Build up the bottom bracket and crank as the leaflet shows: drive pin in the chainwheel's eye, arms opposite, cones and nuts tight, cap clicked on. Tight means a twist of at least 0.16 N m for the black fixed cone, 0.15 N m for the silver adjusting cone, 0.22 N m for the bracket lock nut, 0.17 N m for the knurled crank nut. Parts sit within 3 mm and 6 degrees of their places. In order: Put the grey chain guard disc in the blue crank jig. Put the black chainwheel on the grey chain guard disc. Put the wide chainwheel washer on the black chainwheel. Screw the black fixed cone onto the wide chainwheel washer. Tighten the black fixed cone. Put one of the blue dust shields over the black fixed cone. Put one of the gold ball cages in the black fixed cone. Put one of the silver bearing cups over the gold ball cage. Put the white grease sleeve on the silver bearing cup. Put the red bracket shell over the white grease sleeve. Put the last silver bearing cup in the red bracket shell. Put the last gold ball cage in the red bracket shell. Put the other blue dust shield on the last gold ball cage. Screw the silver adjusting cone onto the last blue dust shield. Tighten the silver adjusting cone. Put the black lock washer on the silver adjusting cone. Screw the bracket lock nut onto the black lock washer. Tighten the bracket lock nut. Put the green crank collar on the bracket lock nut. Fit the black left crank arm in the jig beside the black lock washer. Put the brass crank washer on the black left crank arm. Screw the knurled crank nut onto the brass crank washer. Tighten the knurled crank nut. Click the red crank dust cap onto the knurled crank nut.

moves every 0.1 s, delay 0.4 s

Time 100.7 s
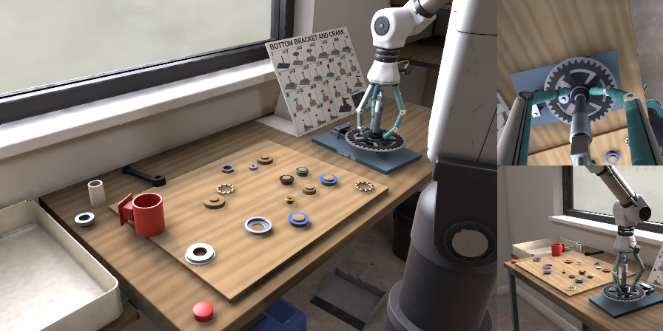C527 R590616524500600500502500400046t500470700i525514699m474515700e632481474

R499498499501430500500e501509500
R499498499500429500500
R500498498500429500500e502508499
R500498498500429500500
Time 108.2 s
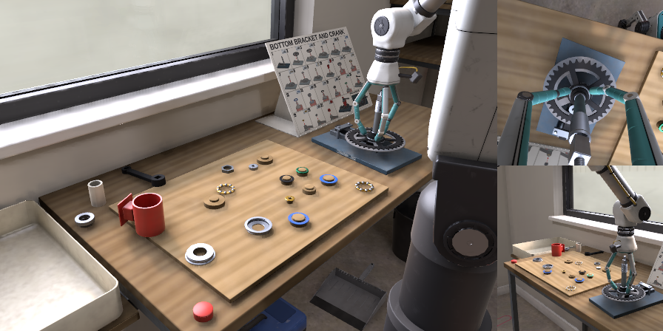C527 R590617524500600500417500444045t500471699i525514699m475515699e630479475

R500498498500429500500
R500499498501430500500
R499498498501430500500e501508500
R499499499500430500500
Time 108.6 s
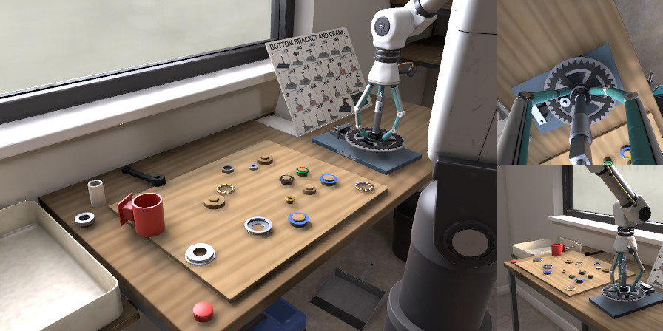C527 R590617524500600500482500402045t500471699i525514699m475515699e631481474

R499498499500429500500e503512499
R500499499500429500500
R499498498501429500500
R500499498501430500500
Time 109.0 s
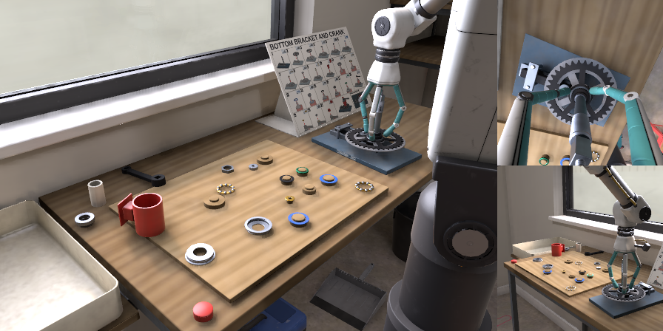C527 R590617524500600500550500414045t500471699i525514699m475515699e633482473

R499498498500430500500e502508499
R500498499500430500500
R500498499500429500500
R500499498500429500500
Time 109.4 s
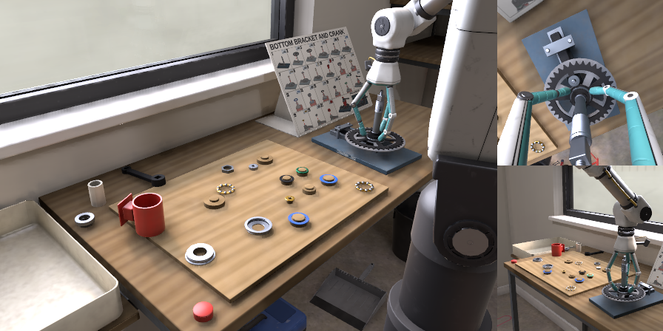C527 R590617524500600500597500476045t500471699i525514699m475515699e634484472

R499498498500429500500e501509500
R499498498500430500500
R499498499500430500500
R500499498500430500500e499507501
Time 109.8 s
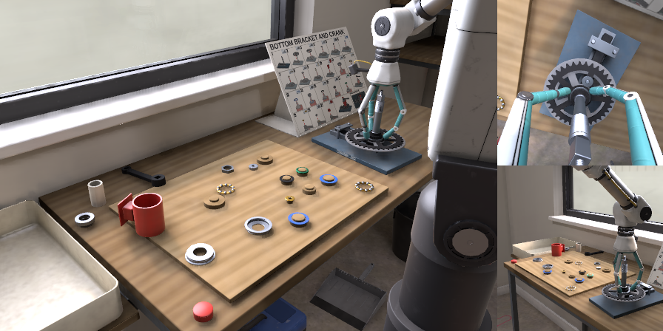C527 R590617524500600500585500553045t500471699i525514699m475515699e635486472

R499499498500441500500
R499499498500462500500
hold
R500498499
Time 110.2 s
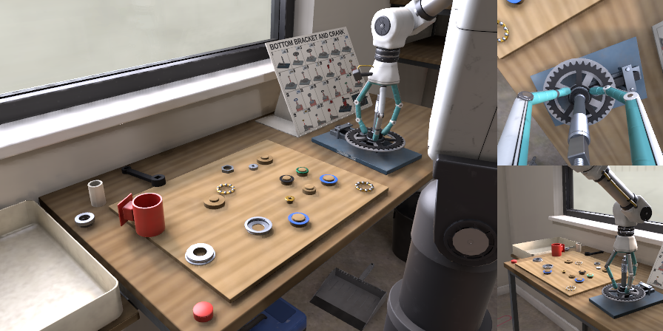C527 R590617524500600500510500599045t500471699i525514699m475515699e636487471

hold
hold
R500498498501501500500t500503500i498499500m502498500
R499498498501502500500t500505500i496498500m504497500
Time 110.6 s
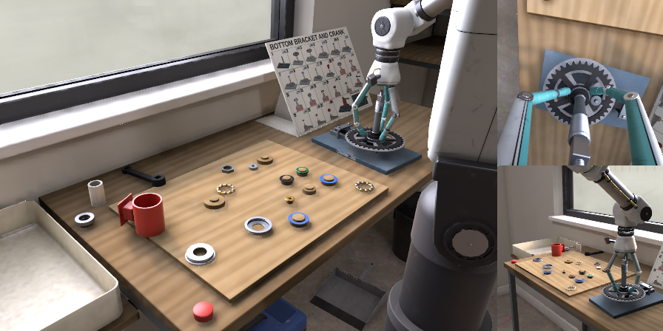C527 R590617524500600500459500591045t500471699i525514699m475515699e637488471

Rt500505500
R500499499500504500500t500505500i496498500m504498500
R500499499500511500500t500501500i496498500m501500500
R500499499500520500500
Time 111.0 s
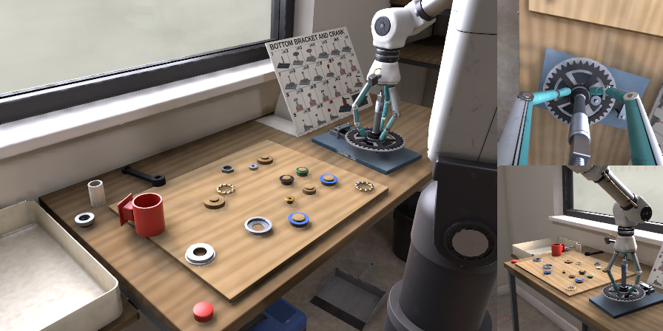C527 R590617524500600500459500591042t500473699i524514699m476514699e637488470

R499499499500537500500t500505498i495497498m506496498e495502504
R499499498500553500500t500514496i486492495m515490495
R499498498500565500500t500521494i478488492m523484491e495501504
R499498498500569500500t500521494i478487492m523484491
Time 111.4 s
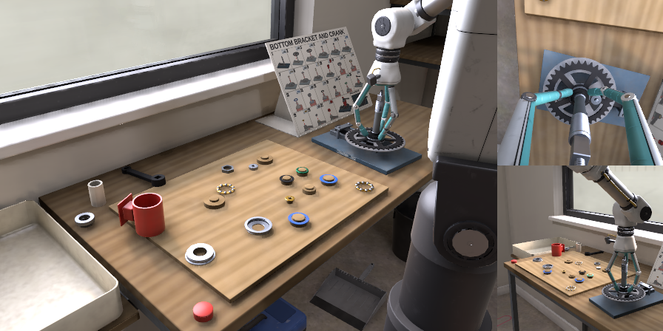C527 R590617524500600500466500594036t500475700i521512700m479513700e637488470

R499498499500571500500m522483491
R499498499500571500500t500519494m522482491e496499503
R499498499500571500500
R499498498500571500500
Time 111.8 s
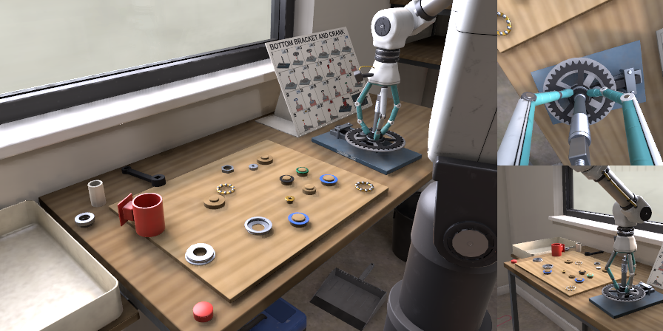C527 R590617524500600500523500597032t500478699i519511699m481513699e636487471

R499498498500572500500
R499498498500572500500e496498503
R499498498500572500500
R499498498501571500500
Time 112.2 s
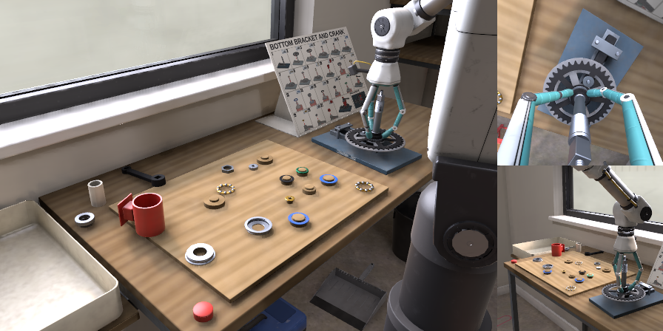C527 R590617524500600500581500559032t500478699i518512699m481513699e635486472

R498498498501571500500i479485492m522481491
R498498498500571500500e494499504
R498498499500571500500
R498498499500568500500i478486491m520481491
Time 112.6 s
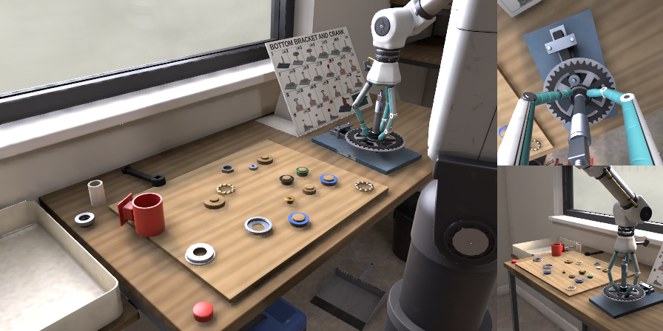C527 R590617524500600500596500472032t500478699i518512699m481513699e634484472

R499498499500549500500
hold
Ri475489491m518478491
Rm516476491
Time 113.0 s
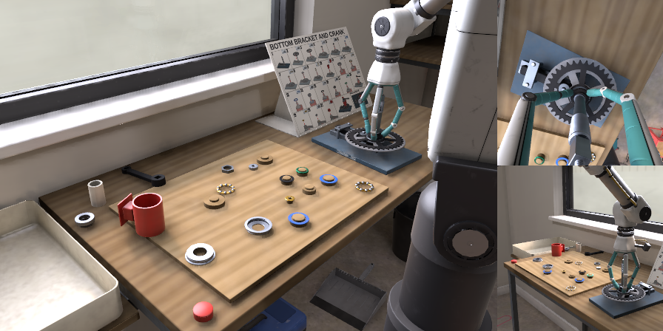C527 R590617524500600500546500411032t500478699i519511699m481513699e633482473

hold
R499498499500500500500
Ri474490491m515475491
hold
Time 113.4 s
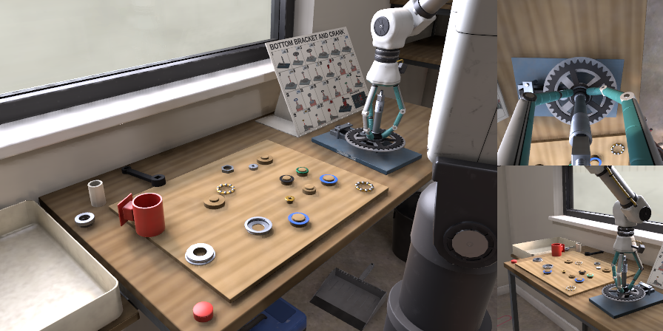C527 R590617524500600500516499401032t500477699i521509699m483514699e632481474

hold
Ri474491491m515474491
Rt500515496i481493494m515486494
Rt500505498i493497498m504493498
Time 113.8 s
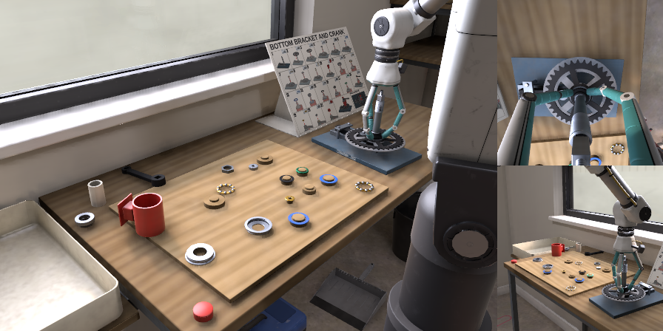C527 R590617524500600499516499401032t500477699i520510699m483514699e632481474

Rt500499500i501500500m499500500
Rt500498500i501500500m499500500
Rt500498500i501500500m498500500
Rt500498500i501501500m498500500
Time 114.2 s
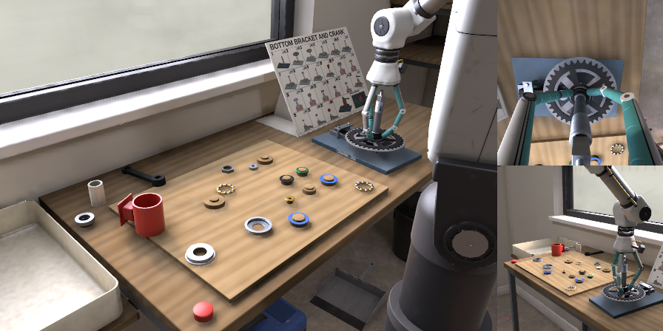C527 R590617524500600499516499401034t500477699i521511699m482514699e632481474

R500499498t500497500i503502500m496501500
hold
Rt500498500m497501500
Ri500501500m498499500
R500497498t500499500m498499500
R500492498i500501500
R500487499m499499500
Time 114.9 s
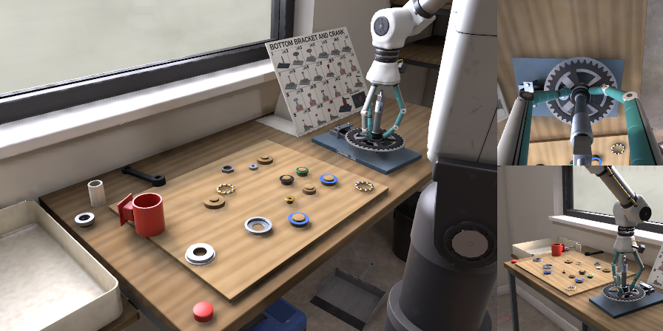C527 R590617524500600499516499401043t500473699i525513699m478516699e632481474

R500484499
R499484498
R499488498
hold
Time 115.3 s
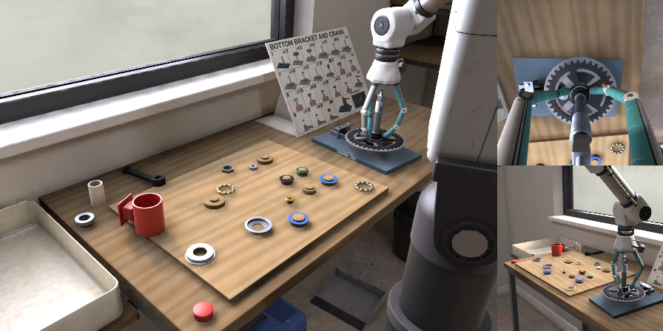C527 R590616524500600499516499401045t500471699i525514699m475515699e632481474

hold
hold
hold
R500488498t500495500i503503500m496502500
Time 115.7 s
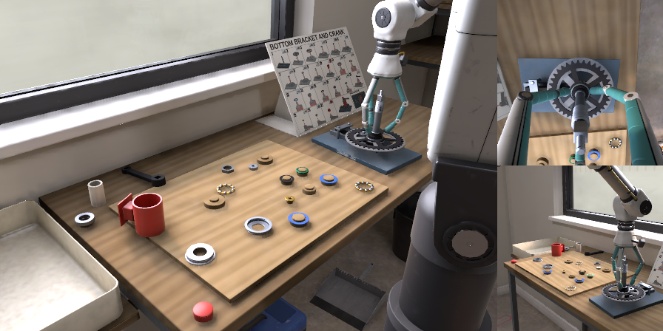C527 R590611524500600500516500401046t500471699i526514699m475515699e634479472

R499476498
R500458498
R500446498i501500500e516485484
R500436499e517483482
R498433497500500500500e516484482
R493438490500501500500
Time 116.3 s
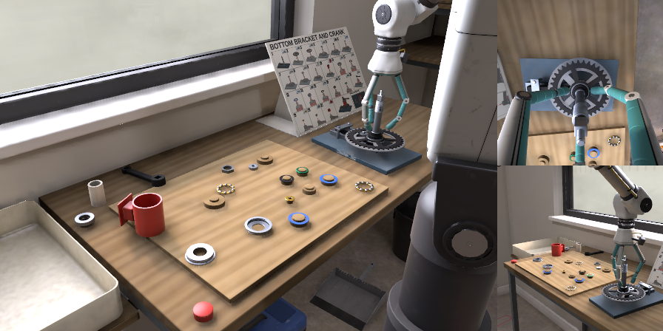C527 R590610524500600499516499401050t500468699i527516699m473516700e635478471

R485450480500503500500
R474473467500507500500
R466496457499511500500
R463517453499516500500e490502510
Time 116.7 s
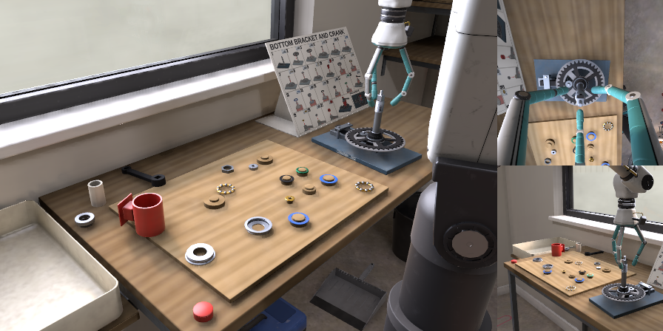C527 R590590524500600500516500401054t500466699i529516699m471517700e641471465

R463531453499519500500e486508516
R464538455500521500500e483512520
R465541455500522500500e478515524
R465541455500522500500e477518525
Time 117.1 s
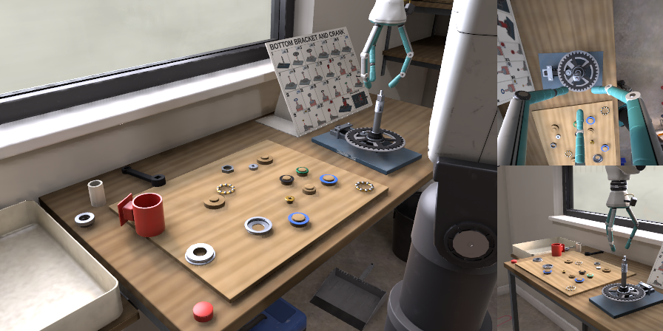C527 R583578515500600501509501400054t500466699i529516699m471517700e643465461

R464540454499522500500
R464538453499520501500
R464537453500519500500
R468536457500515500500
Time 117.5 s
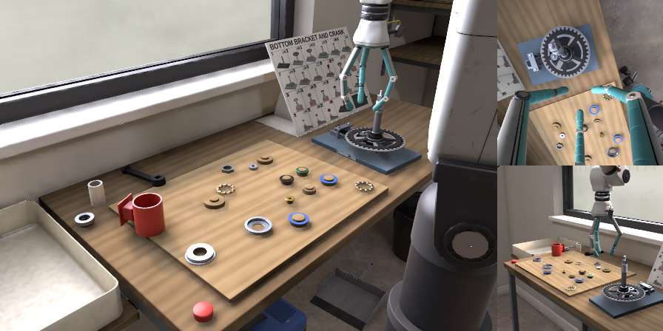C527 R571590501500600500487500401054t500466699i529516699m471517700e638468466

R472536463500511500500
R481533474
R489528485500503500500
R496518493
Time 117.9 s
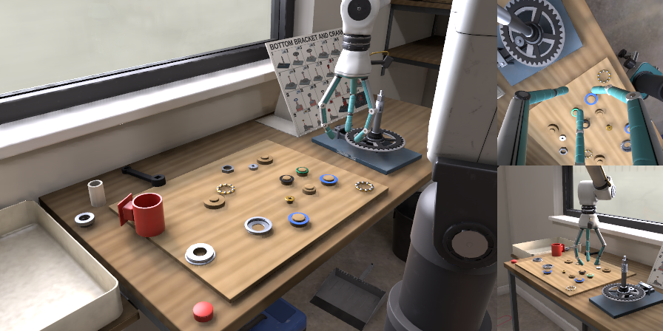C527 R559603486500600500464500407054t500466699i529516699m471517700e628475475

hold
hold
hold
hold
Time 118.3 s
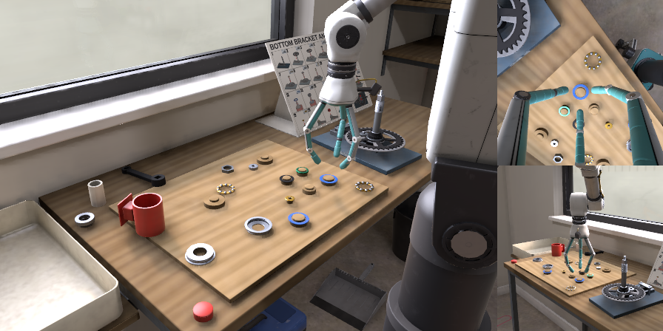C527 R552615477500600500455500411054t500466699i529516699m471517700e619484482

hold
hold
R501499498
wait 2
R500506499
R499513499
R499519499
R498519499
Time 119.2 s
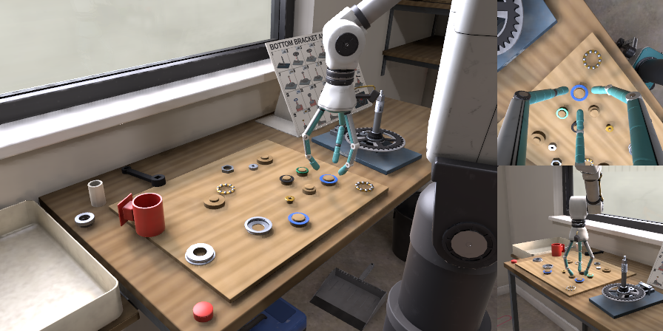C527 R551617477500600500455500411054t500466699i529516699m471517700e617485483

R499518499
R500515498
R501510499
R501505499
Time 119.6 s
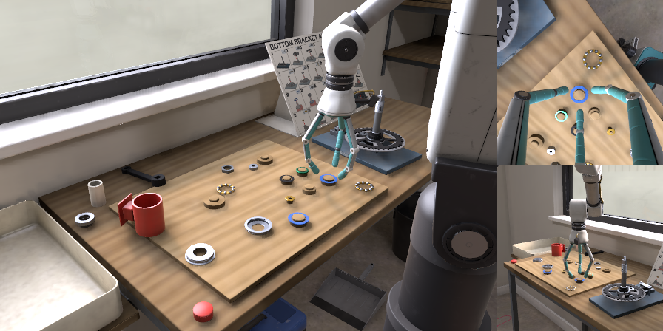C527 R551621477500600500455500411054t500466699i529516699m471517700e615487484

hold
hold
R500497498
R500495498
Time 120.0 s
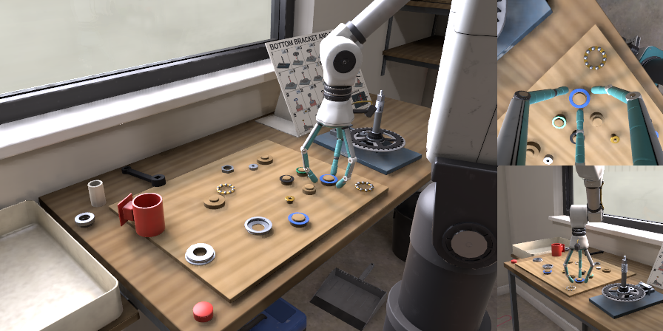C527 R551626477500600500455500411054t500466699i529516699m471517700e612490485

hold
hold
hold
R500498499
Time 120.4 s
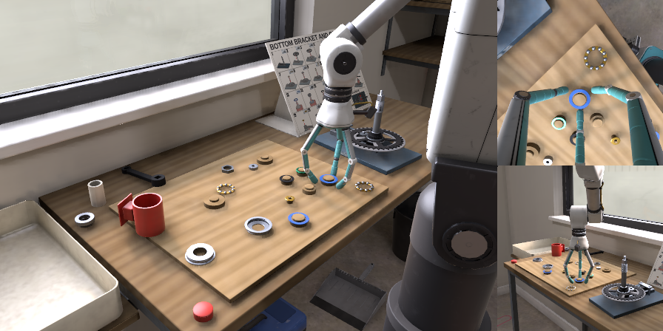C527 R551626477500600500455500411054t500466699i529516699m471517699e612490485

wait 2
Rt500504500i496498500m504498500
hold
Rt500504500i496498500m504498500
Rt500504500i496498500m504498500
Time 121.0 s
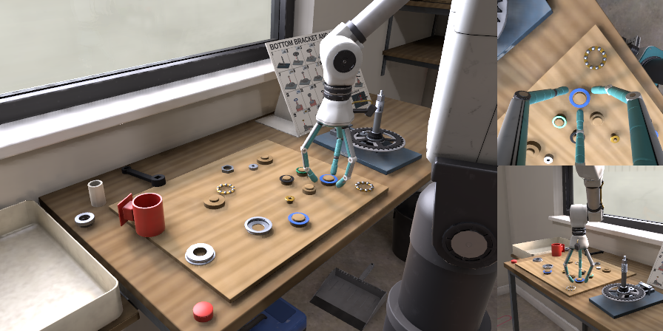C527 R551626477500600500455500411054t500466699i529516699m471517699e613489485

Rt500504500
Rt500501500i497498499m503498499
Rt500505499i492495498m508495498
Rt500507498i490494497m511494497
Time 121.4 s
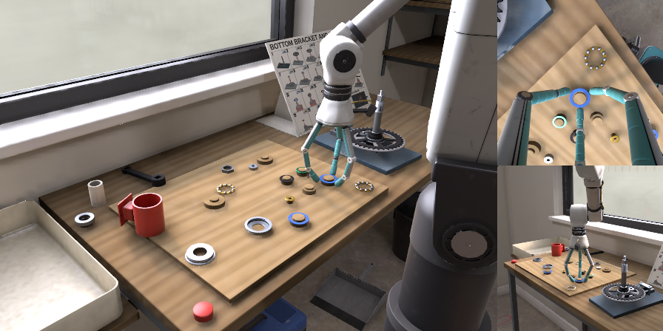C527 R551626477500600500455500411045t500471699i524514699m475514699e613489485

Rt500508498m509495498
hold
hold
R500495498
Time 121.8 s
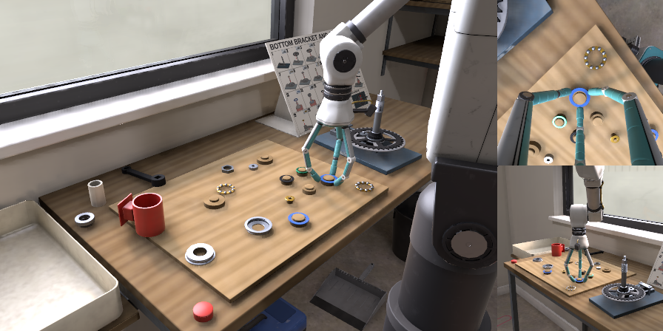C527 R551626477500600500455500411039t500473699i522512699m478513699e613489485

R500491498t500506499
R500484498
R501479499
R501469500
R502461500
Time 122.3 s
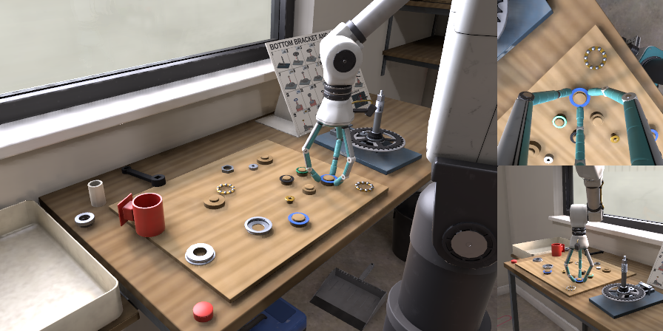C527 R551625477500600500455500411038t500474699i522512699m478513699e613489485

R505454504e529478485
R509449509
R514443515
R518439520
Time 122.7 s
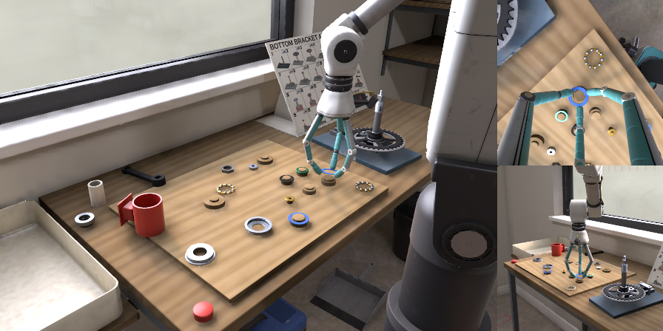C527 R551619477500600500455500411035t500476698i520511698m479511699e616486484

R521436524
R524439528
R530451536i494497499m507496498e530479471
R536466544e526487475
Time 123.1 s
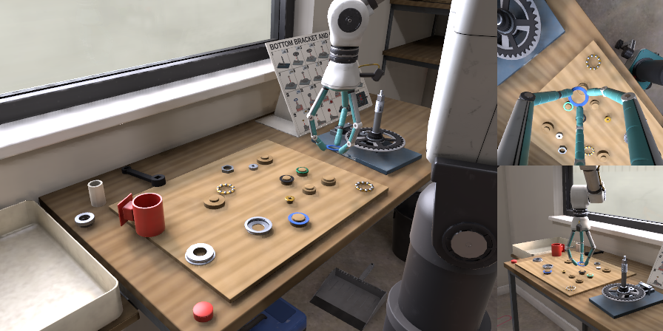C527 R553603480500600500455500411035t500476698i520511698m479511699e625478478

R542481551e519493481
R545492554m506497498e514498487
R545497555t500503499i494498498e510504492
R543500553i495498499m505498499
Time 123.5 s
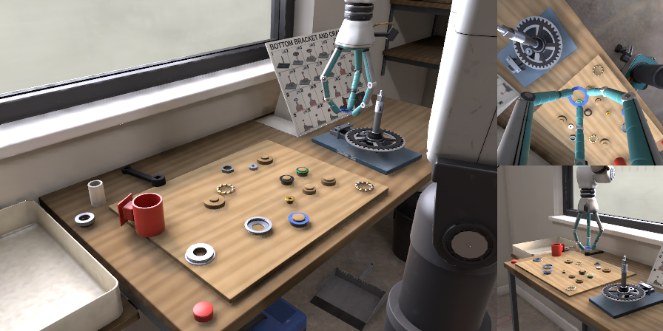C527 R560586487500600500455500411035t500476698i520511698m479511699e636468468

R538501546
R532501539501500500500t500504499i493497498m507497498
R524501529m508496498
R518500522t500504499
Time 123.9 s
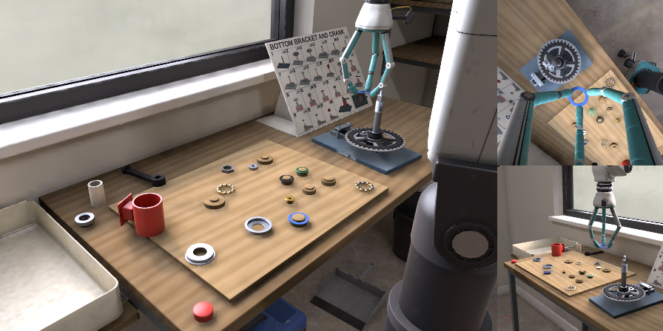C527 R574579504500600499455500411035t500476698i521510699m479511699e642466462

R510500512
hold
hold
hold
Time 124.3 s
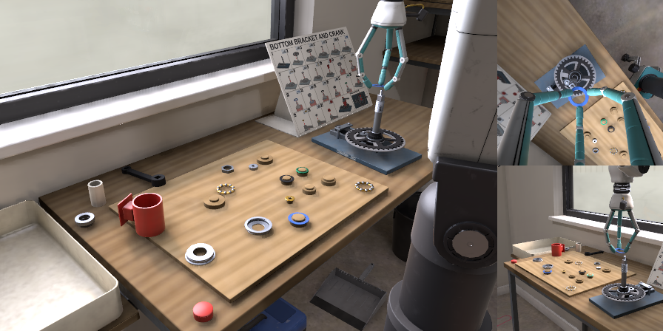C527 R587580521500600499455499411035t500476698i520511699m479511699e643468462

hold
hold
hold
hold
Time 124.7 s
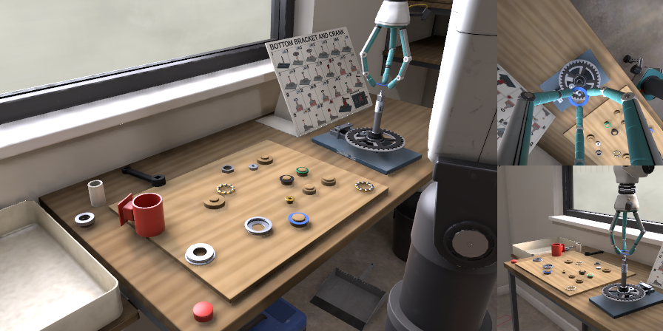C527 R590580524500600500455500411035t500476698i520511699m479511699e643468462

R499498499
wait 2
R498506495503500499500
R496515492507500497500
R496529491509500495500e494504507
R497540492510500495500
R497548494510500495500
R498551495510500495500
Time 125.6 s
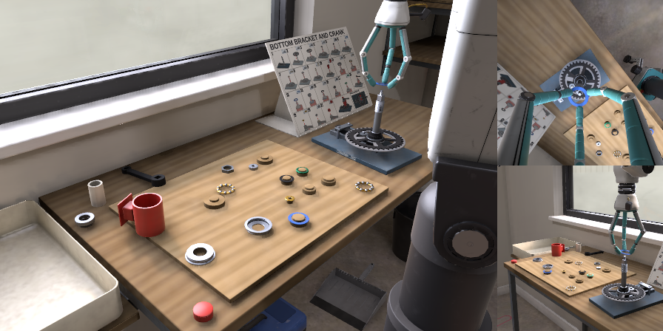C527 R590581524500600501455501411035t500476698i520511699m479511699e643468462

R498550495511500495500
R497547495510500496500
R498539496507500497500
R499529497504500498500e486516514
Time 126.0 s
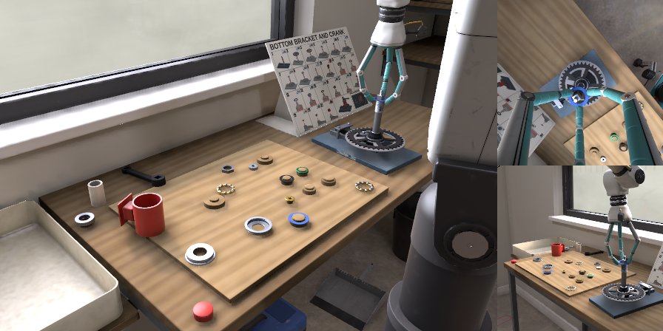C527 R590590522505599510455511411035t500476698i520511699m479511699e640469464

R500518498
R499509499
hold
R499501499
